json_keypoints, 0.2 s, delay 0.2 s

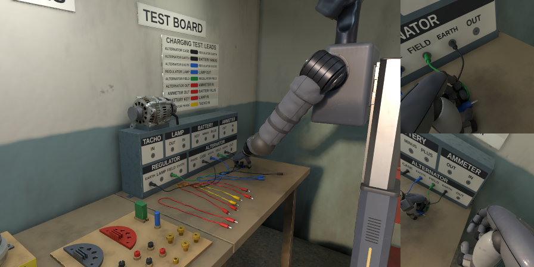R 397 -332 237, 0 22 -98, 100 0 0, 9, tips 18 30 107, 18 64 108, 6 44 74, -10 40 66, -22 39 59. L 520 -156 -4, -3 -33 -94, -99 11 0, 8, tips 17 -30 106, 18 -64 108, 6 -43 74, -10 -41 66, -22 -40 59. Base. Camera -129 1115 496, 59 -78 -21, -80 -60 0
{"right": {"points": [397.0, -357.9, 354.2, 383.2, -332.0, 237.0, 411.7, -332.1, 237.1], "thumb": [17.7, 30.5, 106.7], "index": [17.8, 63.9, 107.9], "middle": [6.1, 44.0, 73.9], "ring": [-10.3, 39.9, 65.8], "little": [-21.8, 38.8, 59.4]}, "left": {"points": [523.4, -117.1, 109.7, 505.5, -154.6, -3.7, 533.6, -157.7, -3.6], "thumb": [17.4, -30.4, 105.9], "index": [17.8, -63.8, 108.3], "middle": [6.1, -43.4, 74.2], "ring": [-9.6, -40.6, 65.8], "little": [-21.5, -39.5, 59.0]}, "base": [0.0, 0.0, 0.000]}

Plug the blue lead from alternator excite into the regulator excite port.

{"right": {"points": [396.9, -357.7, 354.4, 383.3, -331.8, 237.2, 411.5, -331.9, 237.3], "thumb": [17.8, 30.5, 106.7], "index": [17.8, 63.6, 107.8], "middle": [6.1, 44.1, 74.1], "ring": [-10.3, 39.9, 65.7], "little": [-21.5, 38.8, 59.4]}, "left": {"points": [524.6, -102.3, 108.1, 507.0, -139.6, -5.4, 533.7, -142.6, -5.4], "thumb": [17.6, -30.5, 106.8], "index": [18.2, -62.8, 107.6], "middle": [6.0, -43.6, 74.1], "ring": [-9.7, -39.8, 65.0], "little": [-21.3, -39.6, 59.1]}}
